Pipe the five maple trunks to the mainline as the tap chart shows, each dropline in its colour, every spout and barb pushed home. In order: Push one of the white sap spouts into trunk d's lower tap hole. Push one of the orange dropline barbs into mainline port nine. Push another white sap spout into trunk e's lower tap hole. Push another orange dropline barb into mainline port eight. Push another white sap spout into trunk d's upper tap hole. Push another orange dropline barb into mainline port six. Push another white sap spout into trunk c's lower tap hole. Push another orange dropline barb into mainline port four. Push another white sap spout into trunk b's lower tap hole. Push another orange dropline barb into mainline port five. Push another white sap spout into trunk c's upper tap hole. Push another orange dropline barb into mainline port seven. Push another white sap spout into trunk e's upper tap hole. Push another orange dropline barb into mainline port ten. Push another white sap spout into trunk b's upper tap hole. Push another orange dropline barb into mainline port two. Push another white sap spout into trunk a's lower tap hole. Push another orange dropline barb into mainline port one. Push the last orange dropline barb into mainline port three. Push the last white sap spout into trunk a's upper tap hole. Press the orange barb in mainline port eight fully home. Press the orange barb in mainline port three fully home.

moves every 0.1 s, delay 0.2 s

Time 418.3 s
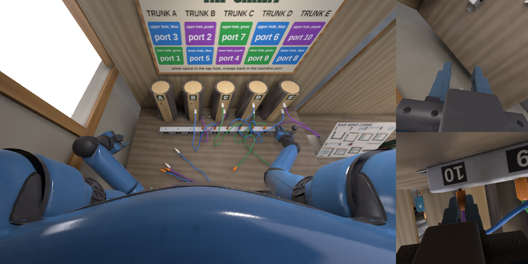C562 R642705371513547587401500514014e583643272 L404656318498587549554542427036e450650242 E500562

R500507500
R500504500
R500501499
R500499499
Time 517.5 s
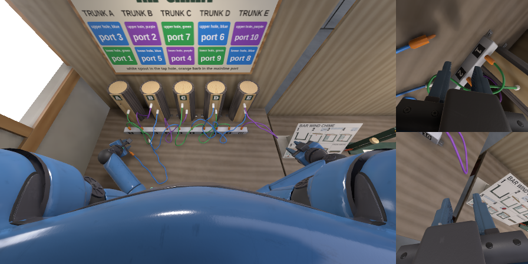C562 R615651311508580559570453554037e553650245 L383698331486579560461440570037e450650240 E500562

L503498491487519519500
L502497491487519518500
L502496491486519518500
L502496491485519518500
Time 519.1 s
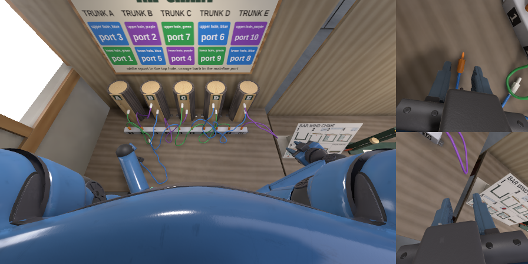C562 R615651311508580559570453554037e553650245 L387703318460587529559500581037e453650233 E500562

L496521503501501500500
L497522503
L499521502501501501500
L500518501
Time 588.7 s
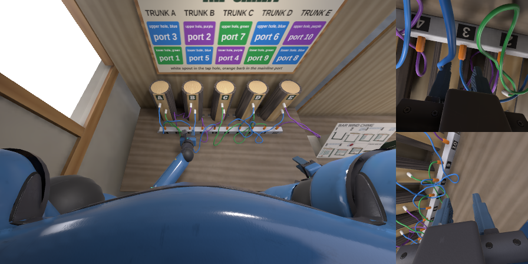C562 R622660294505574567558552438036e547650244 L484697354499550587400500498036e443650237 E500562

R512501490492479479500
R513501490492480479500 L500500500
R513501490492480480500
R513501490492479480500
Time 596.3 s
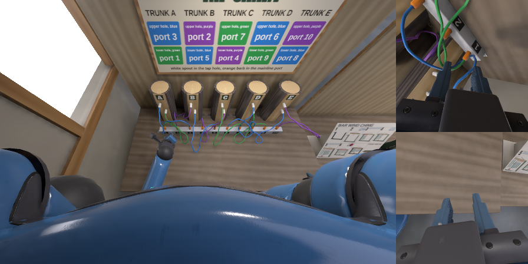C562 R638662281521584550591464521036e555650246 L451684340485569571429542444036e440647221 E500562

L465485490495480482500
L465483488496479482500
L466482487496479481500
L466481486496479481500
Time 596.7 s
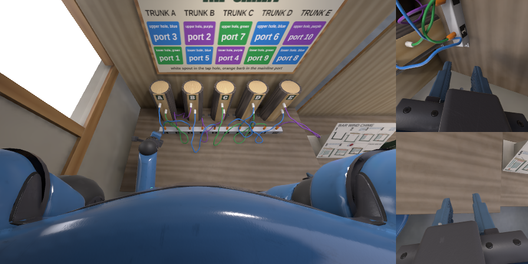C562 R638662281521584550591464521036e555650245 L435678335486578561463553424036e447647220 E500562

L466479485497478481500
L466477484497478482500
L466476482497478482500
L467476482498479483500
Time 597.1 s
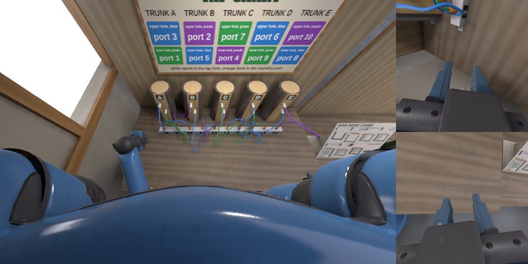C562 R638662281521584550591464521036e555650246 L421669328492584554507555416036e453649226 E500562

L469476482498480484500
L475479484498483487500
L483485488498488491500
L490492493498493495500
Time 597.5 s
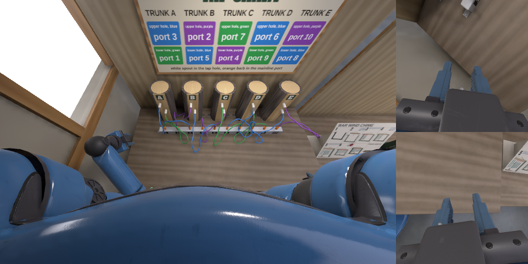C562 R638662281521584550591464521036e555650245 L407658320498586551545546423036e452650236 E500562

hold
hold
L500500500
hold
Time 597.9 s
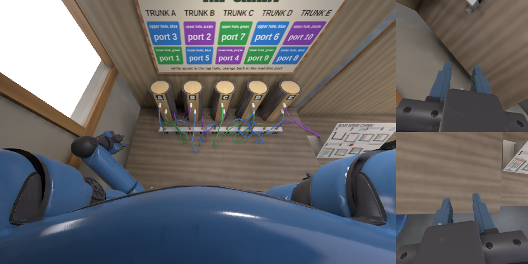C562 R638662281521584550591464521036e555650245 L404656317499587549554542427036e449650241 E500562

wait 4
L500499500
hold
hold
hold
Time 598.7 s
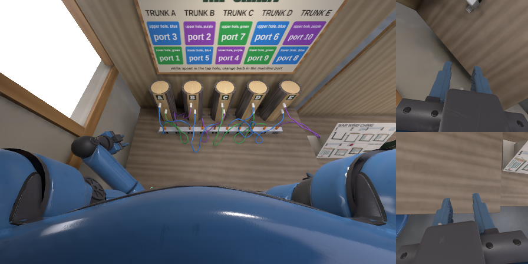C562 R638662281521584550591464521036e555650245 L403655317499587549554542427036e449650241 E500562

hold
hold
hold
hold
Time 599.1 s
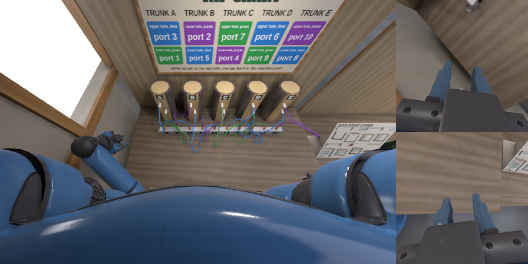C562 R638662281521584550591464521036e555650245 L403655317499587549554542427036e449650241 E500562

hold
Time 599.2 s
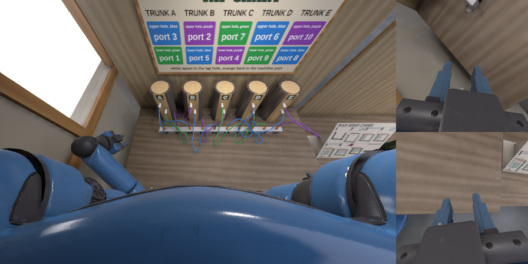C562 R638662281521584550591464521036e555650245 L403655317499587549554542427036e449650241 E500562

hold
hold
hold
hold
L500500500
done
